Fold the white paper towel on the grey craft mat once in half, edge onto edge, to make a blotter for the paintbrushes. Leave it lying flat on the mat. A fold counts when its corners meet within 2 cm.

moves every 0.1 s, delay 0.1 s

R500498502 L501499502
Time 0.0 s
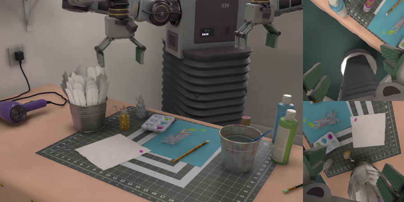C520 R476572526501600500405501469112e427527614 L589565553500600500405500468112e669522614

R500501498500499500500
R500506492500497500500
R498515483500494500500e512473491
R497524475500491500475e521461485
R496528472499489501500e526463479
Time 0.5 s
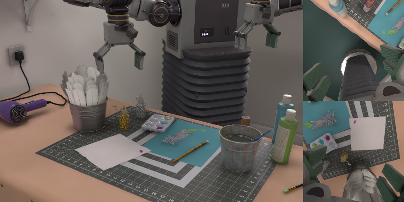C520 R476576522501600500407501464112e430521612 L589565554500600500405500468112e669522614

R496529473499489500500e523479477 L501498501
R495530475499490500473
R494533476499489500500
R495536478499489500462
R495537481498489500500
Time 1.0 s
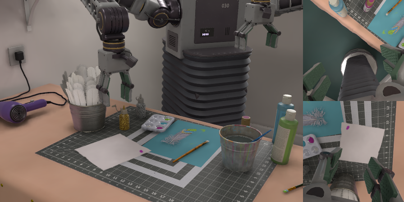C520 R473595506500600501417501445057e440512600 L589564553500600500405500468112e669522614

R495533486498490500500
R496524492499493500500
R498514498499496500500
R499505501
hold
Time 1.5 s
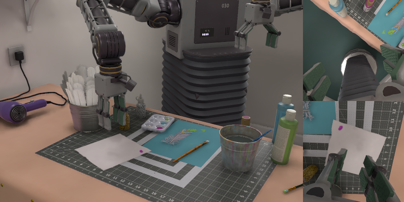C520 R470609500500600500424500435041e445517592 L589565553500600500405500468112e669522615

hold
hold
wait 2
R500496502
R501496503
hold
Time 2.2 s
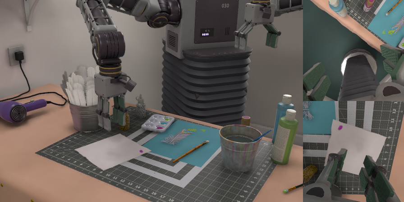C520 R470609500500600500424500435041e444517592 L589565553500600500405500468112e669522615

R500498502
hold
hold
R500511501
R500530500
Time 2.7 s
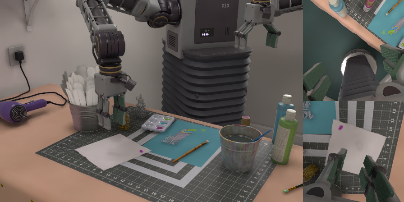C520 R470609500500600500424500435041e444517593 L589565553500600500405500468112e669522615

R499541500500501500500
R500541500
R501531501
R501518502
R500507502
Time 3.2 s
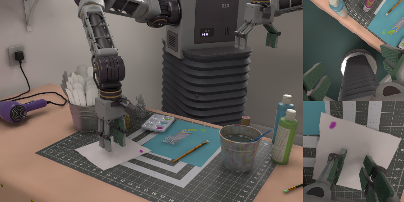C520 R470628500500600500424500435041e447523587 L589565553500600500405500468112e669522614

R500502502499500500495
R500502502
R500502501500500500490
R500503501
R499503501500500501490
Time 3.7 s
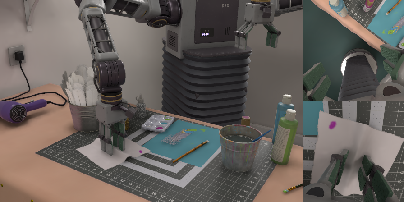C520 R470630500501600500424500435029e447524586 L589564554500600500405500468112e669522615

R499504501e506499495
R499504502500501501490
R499504502500501500491
R499503502500500500494
R498502502500500501495
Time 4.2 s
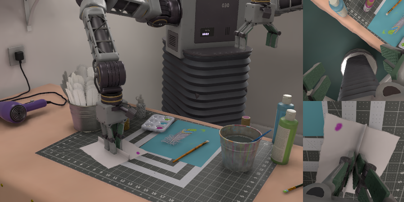C520 R470630500500600500423500436010e448523586 L589564554500600500405500468112e669522614

R499501502
R499497503499500502500
R499491503497500504500
R500483499493500508500
R500477495490500511500
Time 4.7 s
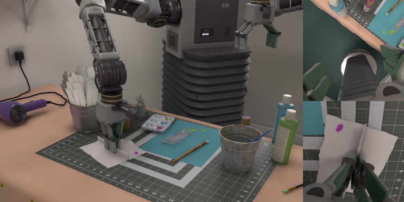C520 R470630500498600498423497436003e448522587 L589565553500600500405500468112e669522614

R500474490488500514500
R498475485488500515500
R498477479488500515500
R497479474487500514500
R496482472487500515500
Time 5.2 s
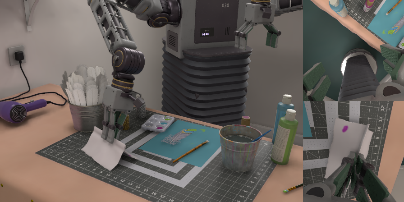C520 R469619494476595480427469439003e454510586 L589564554500600500405500468112e669522615

R496485472487500515500e526498483
R497489474487500515500e517510484
R497492477487500514500e514513485
R498496482489500513500e514513486
R500498488491499510500e510513488
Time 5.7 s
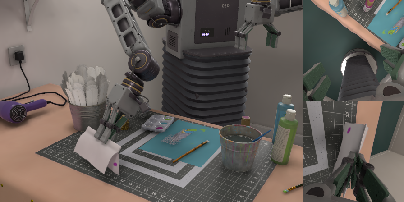C520 R467612478450576459441436451003e464510579 L589565553500600500405500468112e669522614

R500500495494500507500e505512492
R500498499497500503500
R500498501
hold
hold
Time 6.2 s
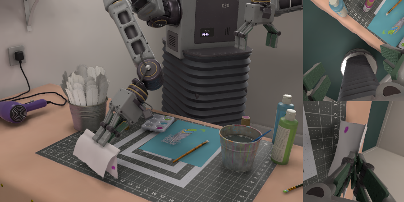C520 R466612474443567452449426457003e466513577 L589564553500600500405500468112e669522614

hold
hold
R505501506
R510504511
R516505515
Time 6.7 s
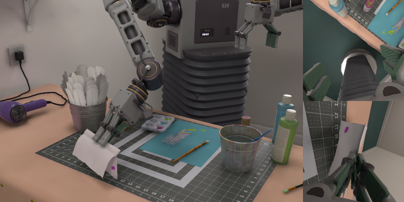C520 R467613475443567452449426457003e466513577 L589565553500600500405500468112e669522615

R520506518
R523508520502500498500
R522509521504500495500
R519511519507501491500
R517514517510501488500
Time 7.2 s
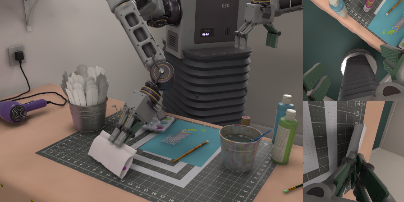C520 R478618484446570454446429455003e467512576 L589565553500600500405500468112e669522614

R515516514512500487500
R513516511512499487500
R509513508510500488500
R506509505507500491500
R503504503504500495500
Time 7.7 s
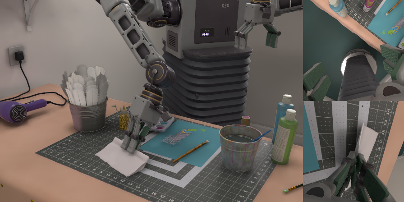C520 R485626490462587468434450444003e462517578 L589564553500600500405500468112e669522614

hold
R500498502
hold
R500498502500500500512
R500496502
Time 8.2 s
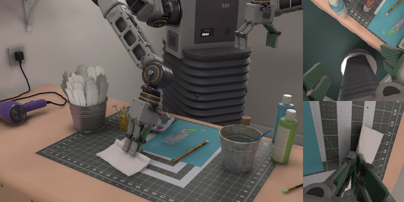C520 R485628490467590472431457442003e461518578 L589564553500600500405500468112e669522614

R500494502500500500522
R501490502
R503486503501500500518
R505478505502500498500
R505470505503500496530
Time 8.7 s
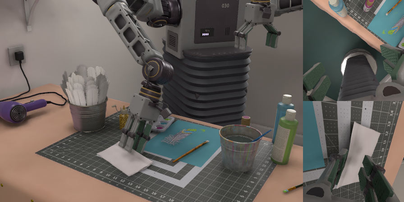C520 R486625491468591473431458442036e460517579 L589565553500600500405500468112e669522614

R504461505506500492500
R502455503510500489540
R500455501511500488540
R499461499511500488537
R499476499507500492500
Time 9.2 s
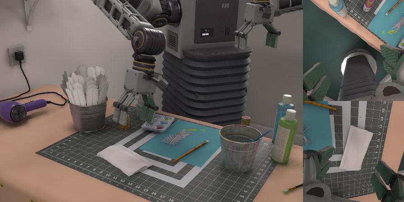C520 R487603492485598487425480437101e453514585 L589564554500600500405500468112e669522614

hold
R501498502
R501498502
hold
hold
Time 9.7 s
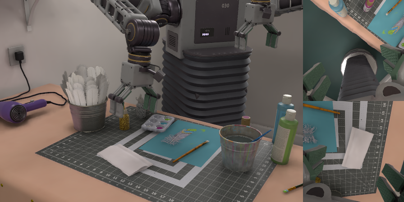C520 R487599492489599491424486436112e452515586 L589565553500600500405500468112e669522614

hold
hold
hold
hold
hold
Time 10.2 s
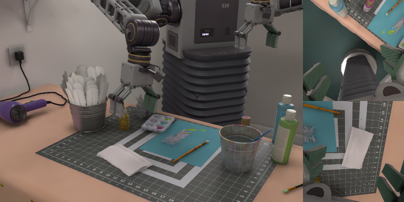C520 R487599491489599491424486436112e452515586 L589564553500600500405500468112e669522614

hold
hold
hold
hold
hold
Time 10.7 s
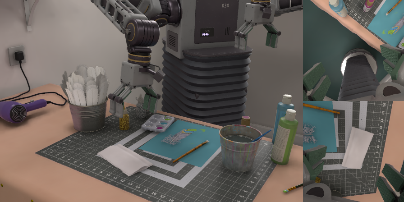C520 R487599491489599491424486436112e452515586 L589564553500600500405500468112e669522614

done
